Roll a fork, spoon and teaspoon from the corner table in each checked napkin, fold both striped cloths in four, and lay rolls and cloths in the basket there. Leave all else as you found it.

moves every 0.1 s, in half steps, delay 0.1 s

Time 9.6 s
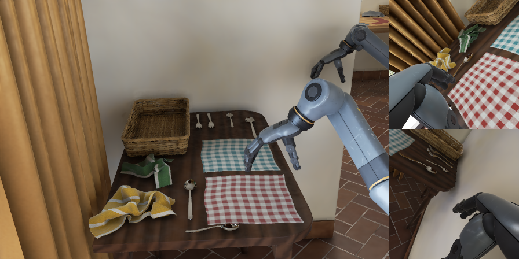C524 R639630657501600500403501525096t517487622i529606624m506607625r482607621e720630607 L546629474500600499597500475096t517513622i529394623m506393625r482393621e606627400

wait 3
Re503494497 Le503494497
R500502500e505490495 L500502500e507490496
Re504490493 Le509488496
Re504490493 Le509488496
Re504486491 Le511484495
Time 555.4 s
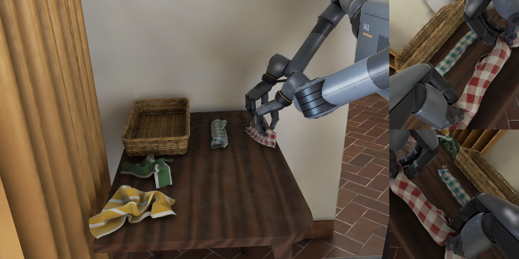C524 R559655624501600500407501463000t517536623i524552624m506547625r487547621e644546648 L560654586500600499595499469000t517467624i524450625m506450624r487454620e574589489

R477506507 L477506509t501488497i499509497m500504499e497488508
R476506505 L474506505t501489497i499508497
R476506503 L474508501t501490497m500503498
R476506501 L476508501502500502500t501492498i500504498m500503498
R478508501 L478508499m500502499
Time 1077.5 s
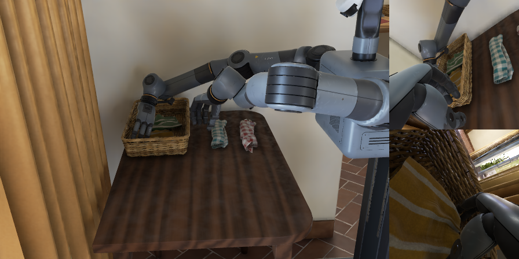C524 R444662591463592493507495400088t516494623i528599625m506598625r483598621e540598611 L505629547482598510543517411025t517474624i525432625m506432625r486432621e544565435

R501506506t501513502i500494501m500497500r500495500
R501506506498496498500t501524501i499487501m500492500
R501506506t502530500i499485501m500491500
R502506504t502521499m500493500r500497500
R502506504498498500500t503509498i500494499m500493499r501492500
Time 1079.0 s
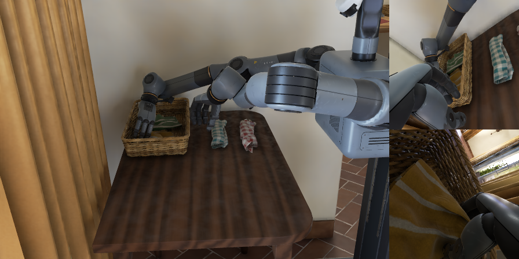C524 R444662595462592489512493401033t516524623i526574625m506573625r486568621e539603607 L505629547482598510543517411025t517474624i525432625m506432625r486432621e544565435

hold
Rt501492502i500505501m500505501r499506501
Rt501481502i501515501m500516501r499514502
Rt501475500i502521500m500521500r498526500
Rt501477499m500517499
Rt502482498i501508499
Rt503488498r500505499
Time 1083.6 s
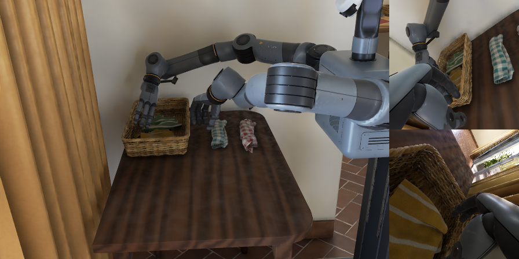C524 R449643598465594501504503400083t517497623i528596625m506596625r483596621e546583620 L504629547482598510543517411025t517474624i525432625m506432625r486432621e544565435

hold
hold
hold
hold
R499508492498498500500t500507500i499494500m500494500r500495500
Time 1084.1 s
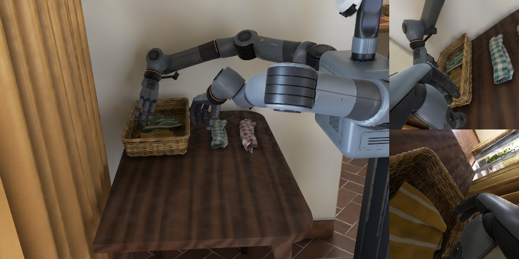C524 R449641599466594503503504400083t517497623i528596625m506596625r483596621e547581621 L504629547482598510543517411025t517474624i525432625m506432625r486432621e544565435

R496518486494496501500t500512500i499488500m500489500r501489500
R496522484494496501500t500513500i499488500m500488500r501489500
R496520484494496503500t500503500i500499500m500499500r501494500
R496518482494496503500t500513500i500494500m500497500r500495500
R498520484494496501500t500503500i500496500m500495500
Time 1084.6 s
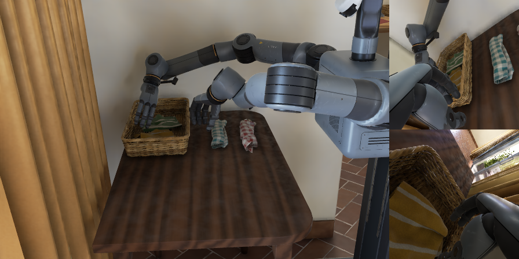C524 R449645596465594498506500400060t517509623i527585625m506586625r484585621e546585619 L504629547482598510543517411025t517474624i525432625m506432625r486432621e544565435

R496520484494496501500t500509500i500494500m500496500
R496522484494496501500t500498500i500499500
R498520484494494501500m500499500
R498518484494496501500
R499512490496498502500t500498500
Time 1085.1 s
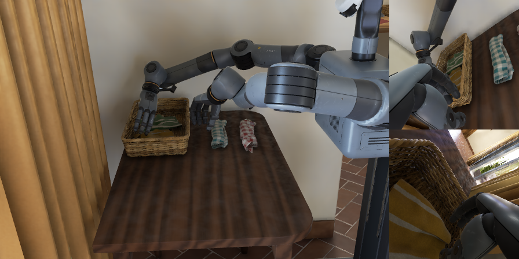C524 R448651591465593491510494401051t517514624i527581625m506582625r484582621e543590617 L504629547482598510543517411025t517474624i525432625m506432625r486432621e544565435

hold
R500498502500500500500
hold
hold
hold
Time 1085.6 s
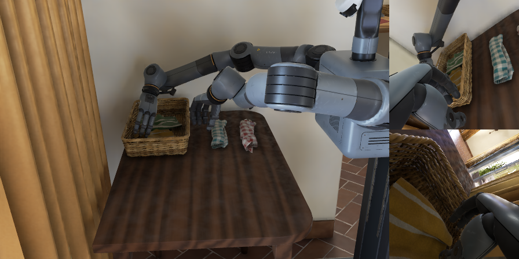C524 R447652590464593489511493401052t517513624i527581625m506582625r484582621e543591616 L504629547482598510543517411025t517474624i525432625m506432625r486432621e544565435

R500508498
R500516498e498504496
R500518498e498504496
R500518498e500508496
R500518500e500512496
R502518500e500508498
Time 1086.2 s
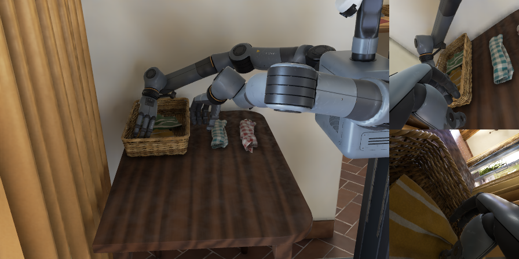C524 R447656590464593489511493401052t517513624i527581625m506582625r484582621e542593615 L504629547482598510543517411025t517474624i525432625m506432625r486432621e544565435

R502518498
R500518498
R500518498
R500516498
R500510500
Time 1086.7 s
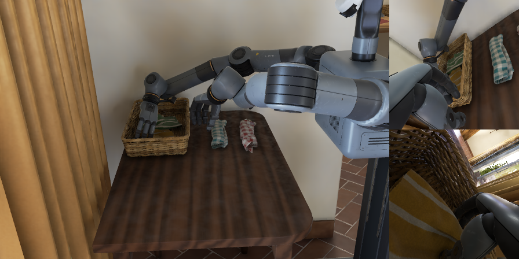C524 R447661589464593489511493401052t517513624i527581625m506582625r484582621e542596614 L504629547482598510543517411025t517474624i525432625m506432625r486432621e544565435

R500508500
hold
hold
R500506502t501493500i501506500m500505500r500505500
R501506506500502498500t502486500i501511500m500511500r499511500
R499508508t502478499i501515500m500515500r499515500
